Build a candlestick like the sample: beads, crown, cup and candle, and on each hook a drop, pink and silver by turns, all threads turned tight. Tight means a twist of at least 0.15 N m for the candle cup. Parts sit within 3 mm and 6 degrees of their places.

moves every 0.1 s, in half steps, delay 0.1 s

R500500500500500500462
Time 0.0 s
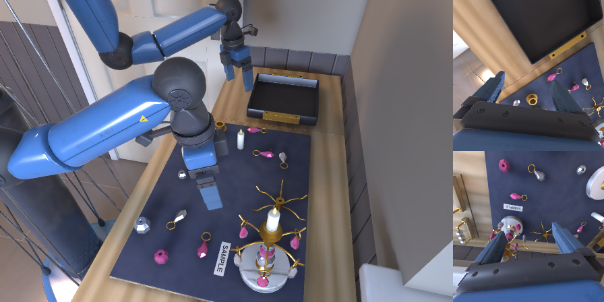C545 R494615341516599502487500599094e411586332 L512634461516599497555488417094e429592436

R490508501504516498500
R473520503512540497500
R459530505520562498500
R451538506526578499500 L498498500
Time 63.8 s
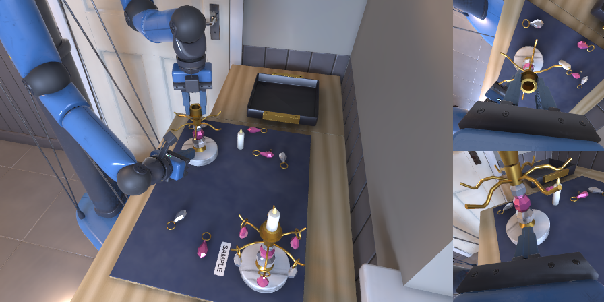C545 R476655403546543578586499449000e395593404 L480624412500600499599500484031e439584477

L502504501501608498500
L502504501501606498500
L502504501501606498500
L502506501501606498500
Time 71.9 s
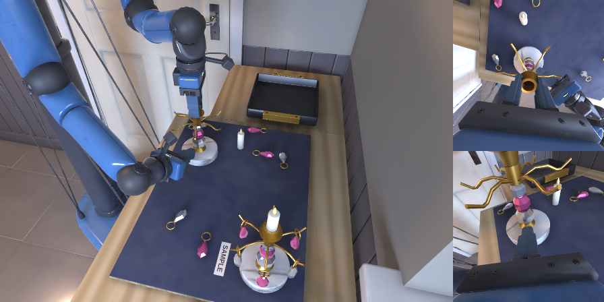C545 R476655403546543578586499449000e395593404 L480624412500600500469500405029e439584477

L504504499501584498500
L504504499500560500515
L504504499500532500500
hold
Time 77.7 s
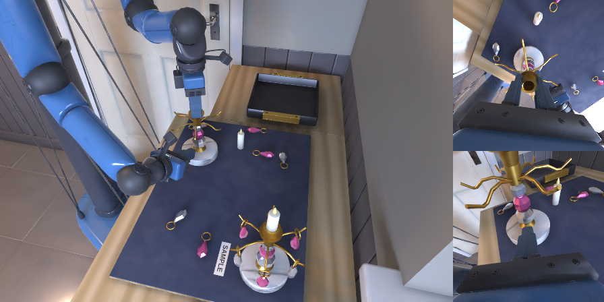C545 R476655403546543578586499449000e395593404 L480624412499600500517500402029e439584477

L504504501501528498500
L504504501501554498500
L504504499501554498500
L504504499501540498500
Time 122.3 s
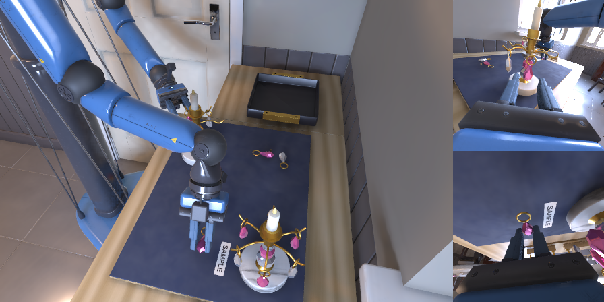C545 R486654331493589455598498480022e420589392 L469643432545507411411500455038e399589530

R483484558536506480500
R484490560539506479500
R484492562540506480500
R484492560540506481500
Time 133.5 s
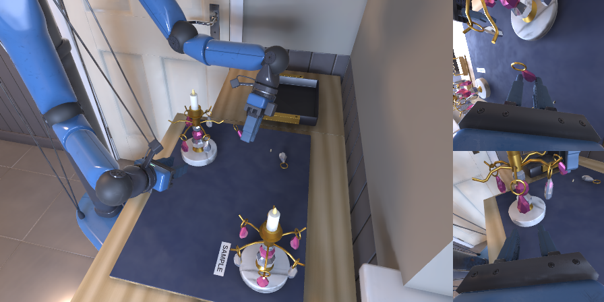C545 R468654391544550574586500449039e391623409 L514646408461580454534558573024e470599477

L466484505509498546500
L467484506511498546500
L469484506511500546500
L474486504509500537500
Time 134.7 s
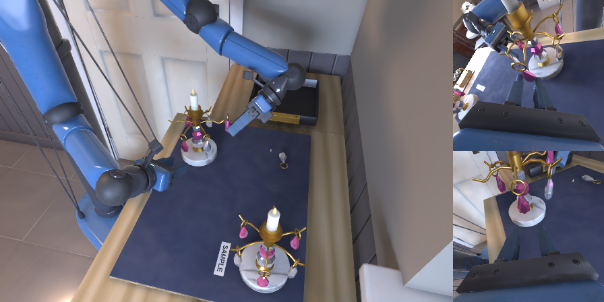C545 R468654391544550574586500449039e391623409 L502642409425554461501559581024e481584471

L482514499
L483514502
L487510501
L492510500
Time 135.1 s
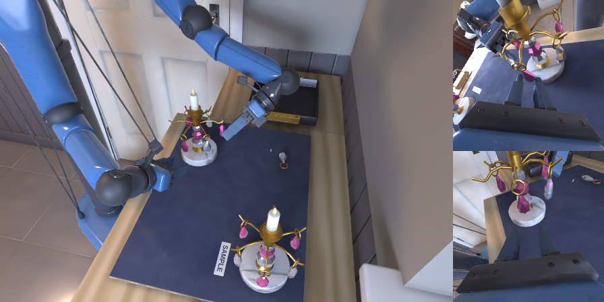C545 R468654391544550574586500449039e391623409 L498645409425554461501559581024e478589472

L494508498
hold
L498500499502500501514
L499500502
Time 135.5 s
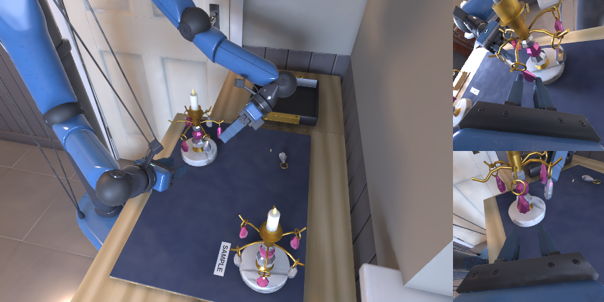C545 R468654391544550574586500449039e391623409 L497647409425554461501559581024e478589472

hold
hold
hold
hold
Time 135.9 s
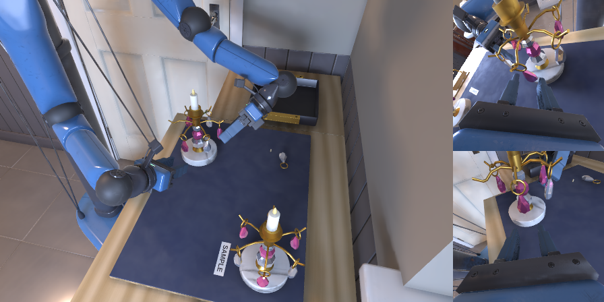C545 R468654391544550574586500449039e391623409 L497647409425554462501558581038e478589472

hold
hold
hold
hold
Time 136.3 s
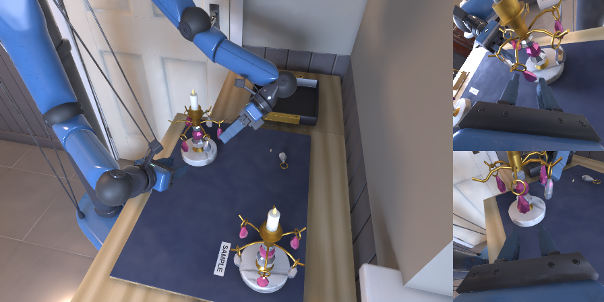C545 R468654391544550574586500449039e391623409 L497647409425554462501558581038e478589472

hold
hold
hold
hold
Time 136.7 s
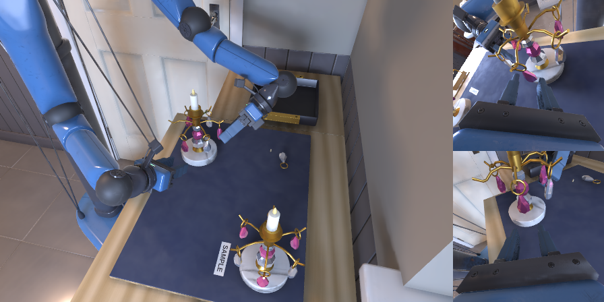C545 R468654391544550574586500449039e391623409 L497647409425554462501558581038e478589472

hold
hold
hold
R515482489498500499504 L518486511501498498500
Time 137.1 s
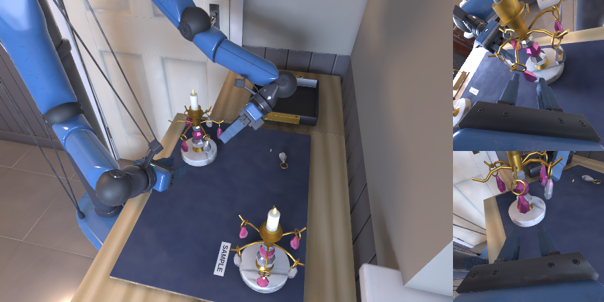C545 R468654391544550574586500449039e391623409 L497647409425554462501558581038e478589472

R532464479496502499500 L536474522501496496500
R539456477495502497500 L527480522503490495500
R539458477495500497500 L509492521506482491500
R537458477495500497500 L497496520509478490500
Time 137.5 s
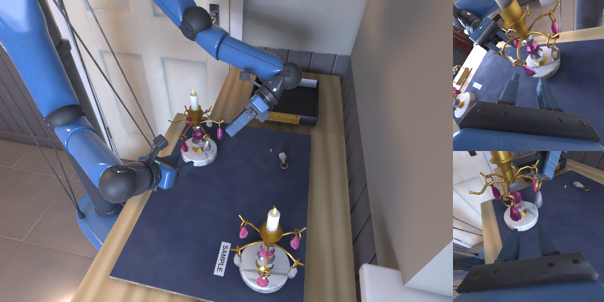C545 R474647387546552572586497448043e396623403 L503643413429557459498557582038e475595478

R542454482492498492500 L493496521509476488500
R557444488486492484500 L487500526510468486500
R573436496478484472500 L484504531512458487500
R583434515469474459500 L480502538513452489500
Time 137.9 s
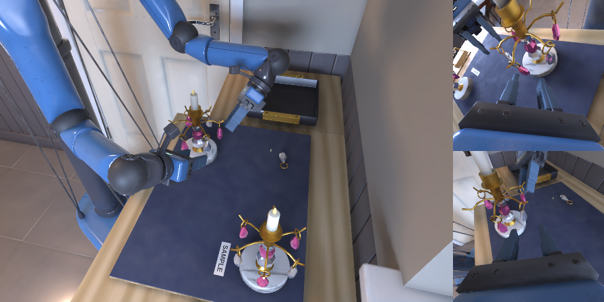C545 R486636383547554570587485453043e404622396 L501643418446567450485551585038e460610487

R584440534463466451500 L479500548516444494500
R583444544461462444500 L477500566520432503500
R582446548461460442500 L475498578522424510500
R582448550459458442500 L474498584519420513500
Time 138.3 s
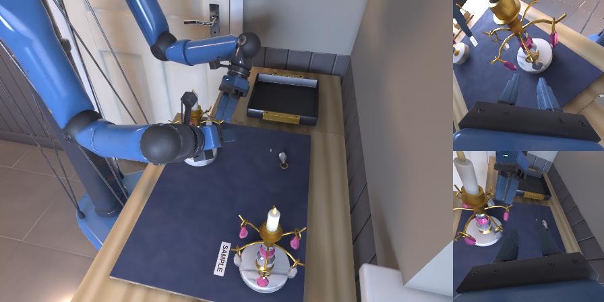C545 R504623391550554568581443486043e415620392 L496643431473576441447540575038e439620500

R582450550457458441500 L473498586514418516500
R584450551457458441500 L473496586508416517500
R584448551457458443500 L473496586502414517500
R584448551457460443500 L473496586497414518500
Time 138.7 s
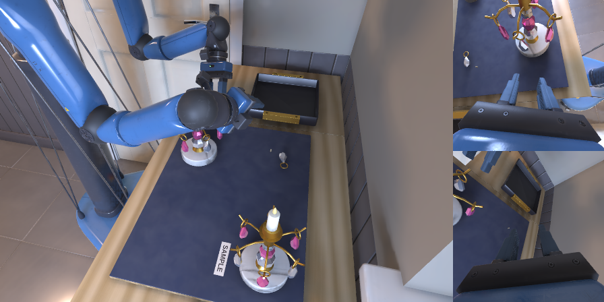C545 R523611402551553567546417531043e429615391 L490642450502580440408525530038e415623511

R582450550457460443500 L473496586495416519500
R582450550455460443500 L470498585498418524500
R582450550455458443500 L469502579503422528500
R580452552454456445500 L473504565507434527500
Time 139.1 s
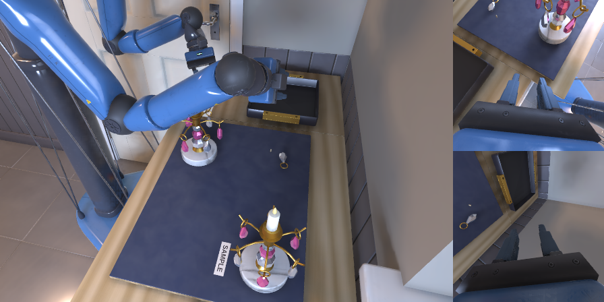C545 R541600414553553566495424565043e444607393 L483642469525582448405509469038e393620516

R570456556454456447500 L479502548507452520500
R549468565453452449500 L490502524503476511500
R526478573454444453500
R507488578457440460500
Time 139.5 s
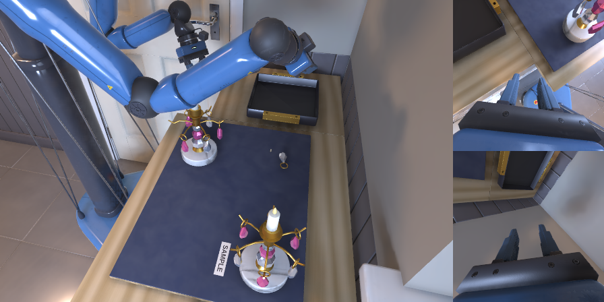C545 R554592427550555567445461574043e457598398 L480642477529587459418500442038e389619516

R495492575462442463500
R490496563471450470500
R492498546481462478500
R496498524490480489500
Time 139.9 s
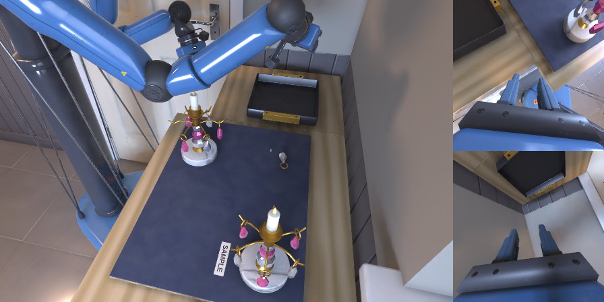C545 R553590443537561570413496550043e462593404 L480642477529587459418500442038e389619516

hold
hold
hold
hold
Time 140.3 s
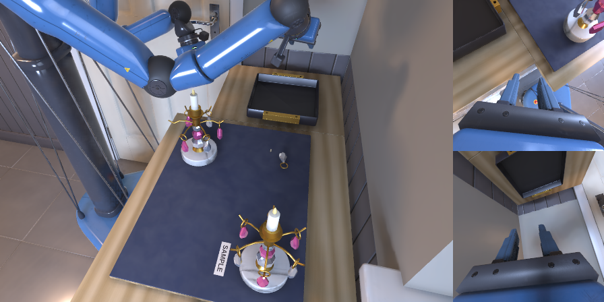C545 R553590444535562570411500545043e463592404 L480642477528587459418500443038e389619516

B500498500
R500500500 B500490500
B500477499
L499498496 B500463499
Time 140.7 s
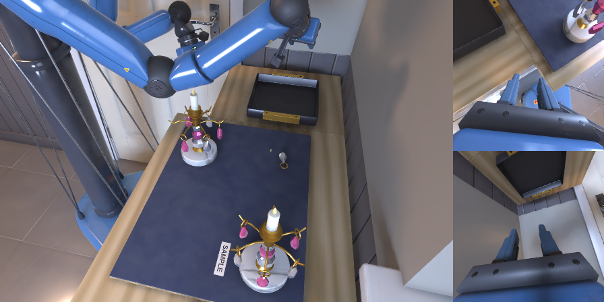C545 R553590444535562570411500545043e462592403 L480642476528587459418499443038e389619515

B500454499
B500449498
B500450498
B500455499
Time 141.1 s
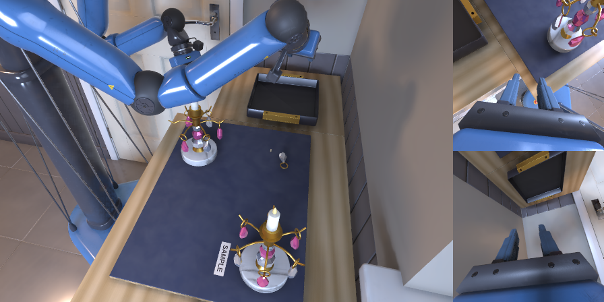C545 R548590420536562570411500546043e457592378 L475642454528587459418500443038e384619491

B500465500
B500478500
hold
hold
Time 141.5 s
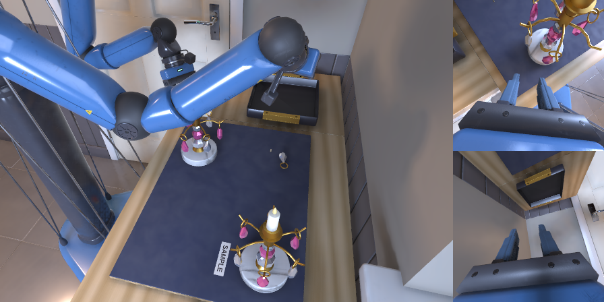C545 R545590406536562570411500546043e454592368 L472642440528587459418500443038e382619480

hold
hold
hold
hold
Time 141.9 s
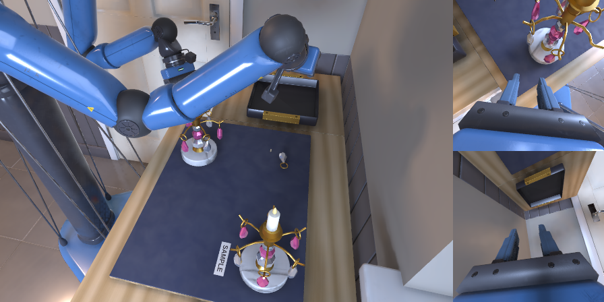C545 R545590409535562570411500546043e454592369 L472642442528587458418499443038e382619481

hold
hold
hold
hold
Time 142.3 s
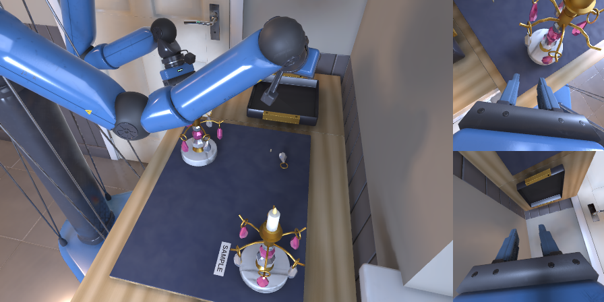C545 R545590407536562570411500546043e454592368 L472642441528587459418500443038e382619480

R500526502
R498554500
R498580500
R500598500
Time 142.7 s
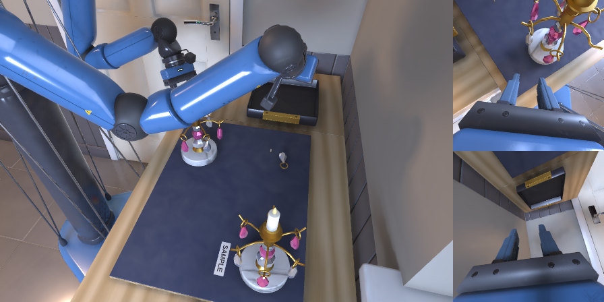C545 R545596408536562570411500546043e452595368 L472642441528587459418500443038e382619481

R500608502
R499608504
R499608504
R498606501
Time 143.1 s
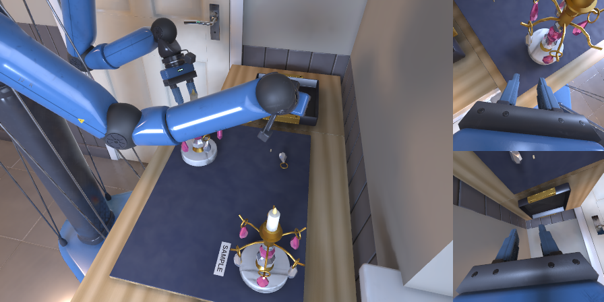C545 R545621409535562570411499545043e445601369 L472642441528587459418500443038e382619481

R498606501
R500602502
R500582502
R500556500
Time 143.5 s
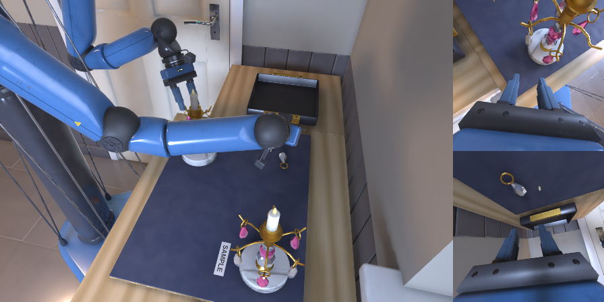C545 R545644409535562570411499545043e444602369 L472642441528587459418500443038e382619481

R498528500
hold
hold
R500498500
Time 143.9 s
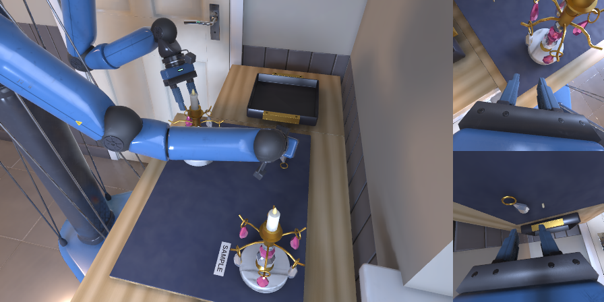C545 R544650409536562570411500546043e444602369 L472642441528587459418500443038e382619481

R500502500
R502516500500504498500
R504532499500506498500
R504538499500506500500
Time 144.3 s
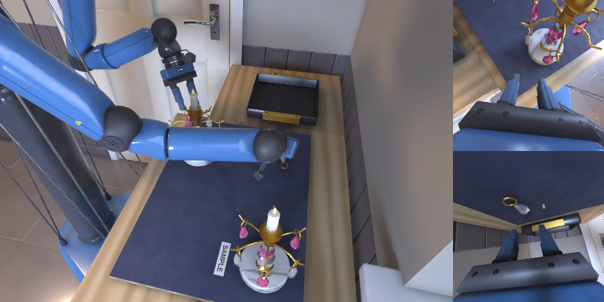C545 R545652409537561570412500547043e444602369 L472642441528587459418500443038e382619481

R504534499500506500500
R502528500
R500520500498502500460
R500510498498500500460
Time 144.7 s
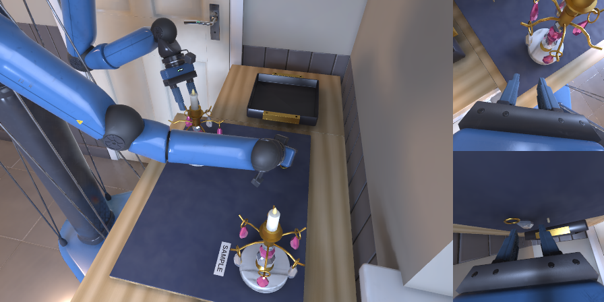C545 R546659409539561568413500550043e445601369 L472642441528587459418500443038e382619481

R498502500500500500460
R500498500500500500463
hold
R500500500500500500500
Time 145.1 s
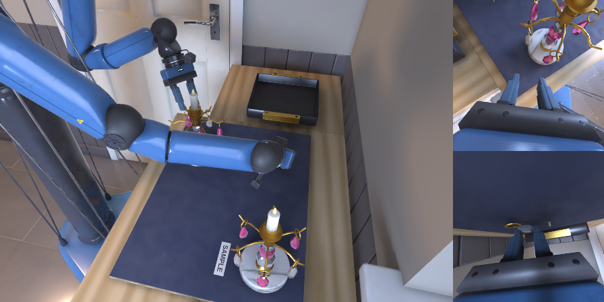C545 R545660409540562568413500550024e445601369 L472642441528587459418500443038e382619481

R500496500
R500474500
R495448497500500498500
R470438480507496489500
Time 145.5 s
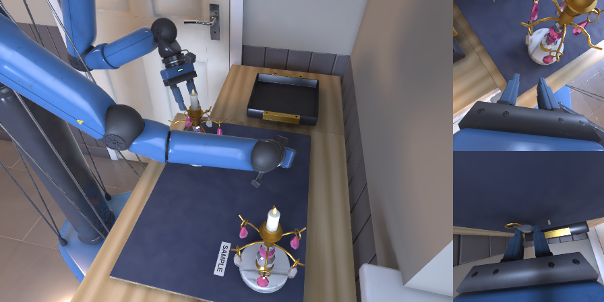C545 R546656409540562568414501550024e443603369 L472642441528587459418500443038e382619481

R444438461512490478500
R425442452510486469500
R418448450504484466500
R410456457494478466500
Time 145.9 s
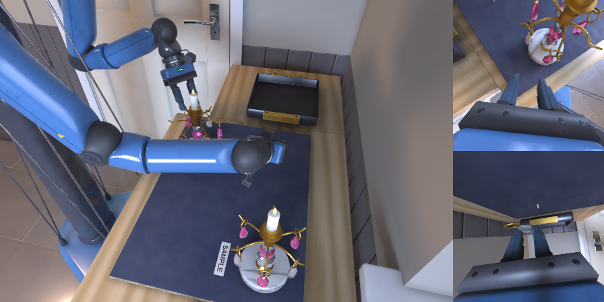C545 R533643400544551574411513544024e425614365 L472642441528587459418500443038e382619480

R404462463485472463500
R401466467477470461500
R399468468473470460500
R399468468473470460500
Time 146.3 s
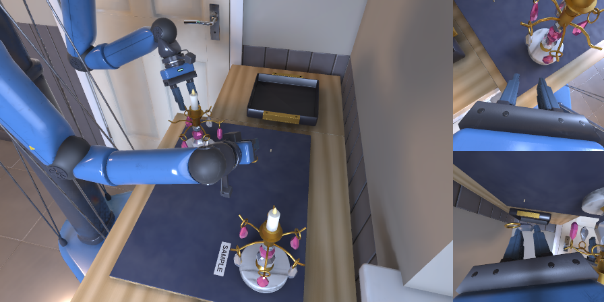C545 R512635392543549576412543523024e407621365 L472642441528587459418500443038e382619480

R399468468475468461500
R399470468475466461500
R401470469473466460500
R401470469473466460500
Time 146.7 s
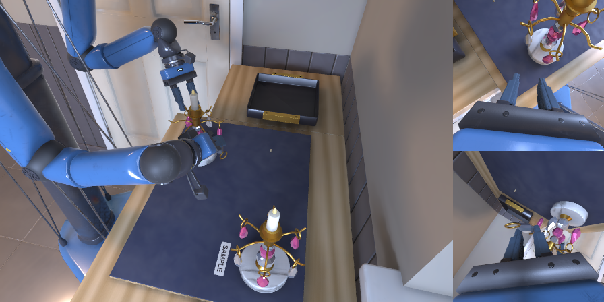C545 R493629385541551576425566497024e396623366 L472642441528587459418500443038e382619480

R398472472473466458500
R396480488466466456500
R399492507458466454500
R418514539451470457500
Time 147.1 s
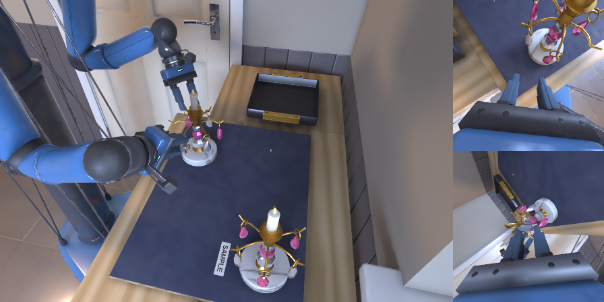C545 R468623380540557572458581459024e378623374 L472642441528587459418500443038e382619481

R442532566448478462500
R468538570455488472500
R486536563466494481500
R493536558471496484500
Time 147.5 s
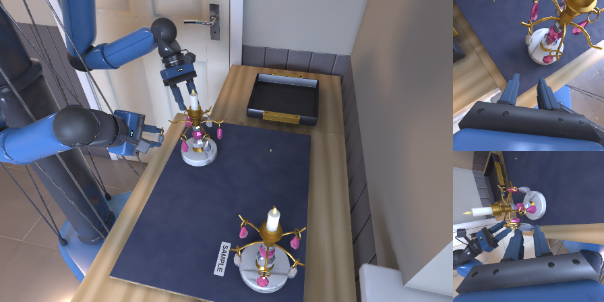C545 R457629392545568558484570431024e359619377 L472642441528587459418500443038e382619481

R496536557473498485500
R498536557472500487500
R498534557472500487500
R497528553476498488500
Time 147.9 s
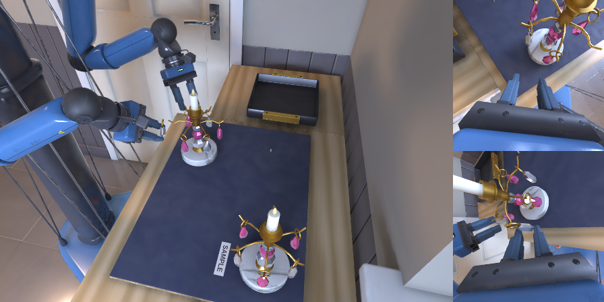C545 R456637406553574541493552415024e352616357 L472642441528587459418500443038e382619480

R499522543482498491500
R500512523489500495500
hold
hold
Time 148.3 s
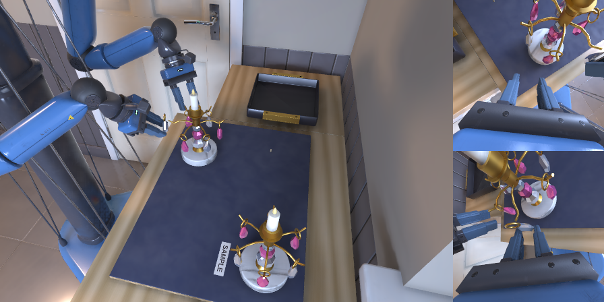C545 R456641413557575532496542409024e358617351 L472642441528587459418500443038e382619481

R500500500
R506506500
R515514500
R518516501
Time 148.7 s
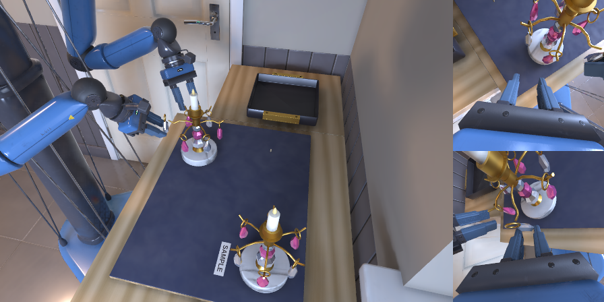C545 R457642413557575532496542409024e358617352 L472642441528587459418500443038e382619481

R519516499
R515514500
R510510501
R508508500
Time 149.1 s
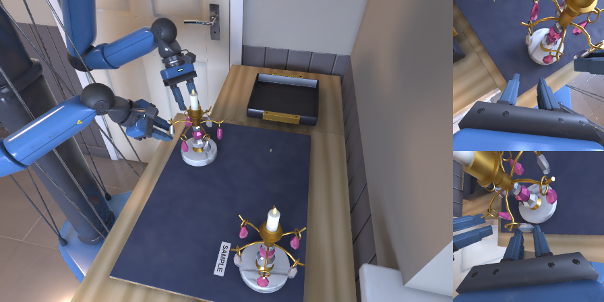C545 R460646413557575532496542409024e360618354 L472642441528587459418500443038e382619481

R506508500
hold
R500500500500500500514
hold
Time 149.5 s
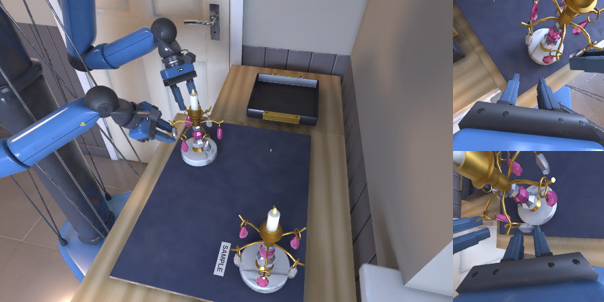C545 R461647413557575532496542409024e360618355 L472642441528587459418500443038e382619481

hold
hold
hold
hold
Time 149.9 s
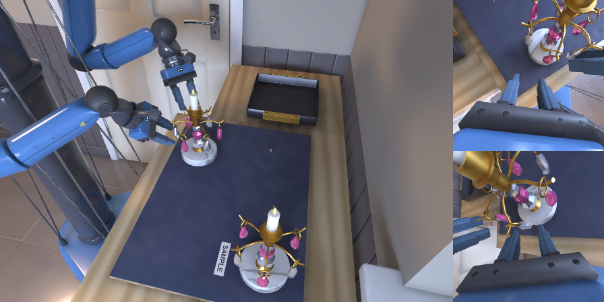C545 R461647413557575532496542409038e360618355 L472642441528587459418500443038e382619481

hold
hold
hold
hold
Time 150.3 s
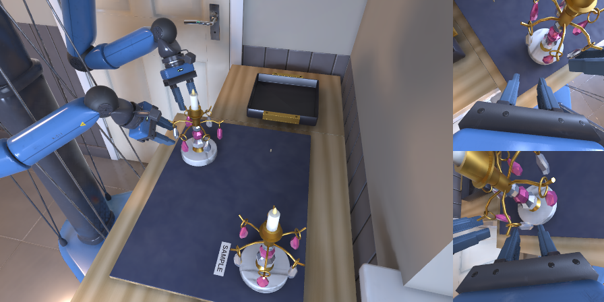C545 R461647413557575532496542409038e360618355 L472642441528587459418500443038e382619481

R500500500
hold
hold
hold
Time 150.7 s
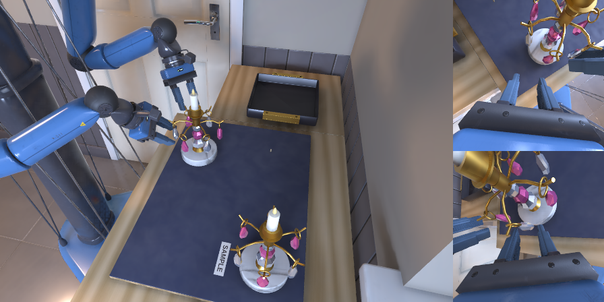C545 R461647413557575532496542409038e360618355 L472642441528587459418500443038e382619481

hold
hold
hold
hold
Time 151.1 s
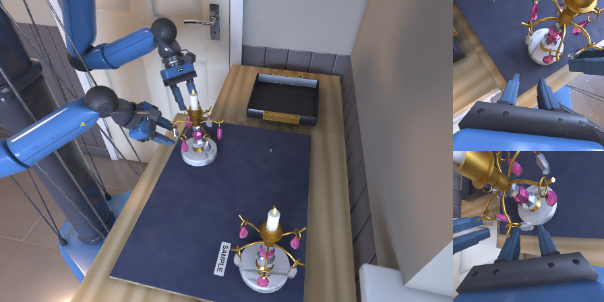C545 R461647413557575532496542409038e360618355 L472642441528587459418500443038e382619481

hold
R489486493 L500500500500500500522
R478472488
R474468487
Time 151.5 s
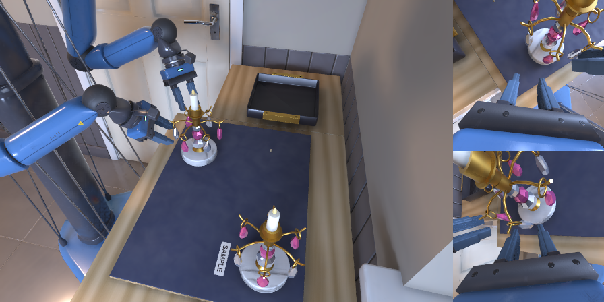C545 R459644412557576532496542409038e358617353 L472642441528587459418500443038e382619481

R478472488
R487484493
R499494498
hold
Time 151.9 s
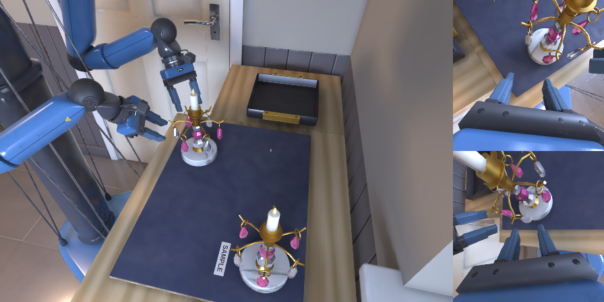C545 R456640410557575532496542409038e356616352 L472642441528587459418500443060e382619481

hold
hold
hold
R492506482500500508532
R487512462500500516500
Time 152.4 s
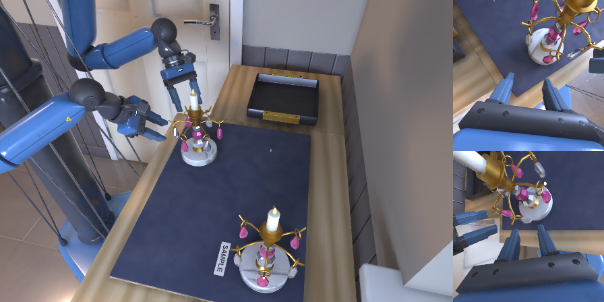C545 R456640409556576532496542409038e355616353 L472642441528587459418500443060e382619481

R481518444498500522500
R477520434496500526500
R475520430497500528500
R476520432497500528500
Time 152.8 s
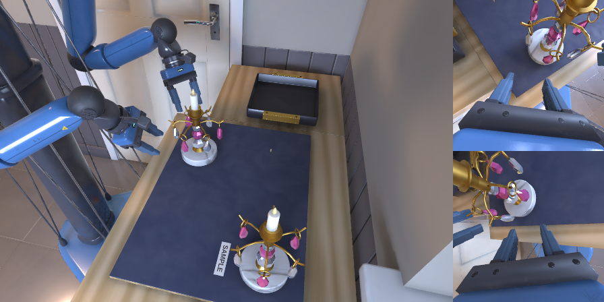C545 R452644397542585531489539409062e352616364 L472642441528587459418500443060e382619481

R479516443497500522500
R486512459498500516500
R491506477498500510500
R498502493
